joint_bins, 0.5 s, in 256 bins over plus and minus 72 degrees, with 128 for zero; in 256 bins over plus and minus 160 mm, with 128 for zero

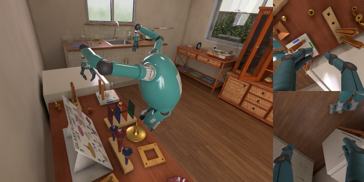R joints 101 119 -45 115 123 -111 -58, 324 -415 330, 0 0 -100, 0 100 0, 126, tips 0 -75 146, 12 74 147, -12 74 147. L joints 118 84 -79 97 -71 96 49, 504 306 227, -3 -3 -100, 99 15 -3, 31, tips 0 25 146, 12 -23 146, -12 -24 146. Torso joints 406. Base. Camera -101 1186 737, 20 -84 -51, -96 -27 8

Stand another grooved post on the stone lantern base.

128 128 128 128 128 127 128 255 128 128 128 128 128 128 128 128 128 128 111 122 75 121 130 81 63 128 128 128 128 128 128 128 128 128 127 128 128 128
